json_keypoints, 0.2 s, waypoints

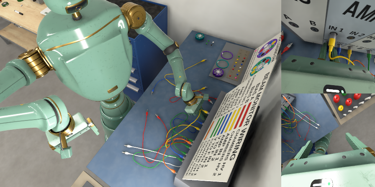R 417 -224 406, 0 0 -100, 0 -100 0, 110. L 506 333 69, 61 25 -75, 37 -93 -1, 11. Base. Camera 750 -115 993, -52 23 -82, 55 83 -11
{"right": {"points": [417.3, -224.1, 526.0, 417.3, -159.0, 406.0, 417.3, -289.0, 405.9]}, "left": {"points": [433.0, 302.8, 159.6, 511.8, 318.4, 69.2, 500.4, 347.0, 69.4]}, "base": [0.0, 0.0, 0.000]}

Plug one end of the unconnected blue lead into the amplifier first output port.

{"right": {"points": [419.2, -223.4, 525.5, 419.1, -158.4, 405.5, 419.1, -288.4, 405.5]}, "left": {"points": [438.2, 305.8, 159.4, 516.0, 326.4, 69.9, 508.6, 345.0, 70.0]}, "base": [-0.1, 0.0, 0.000]}
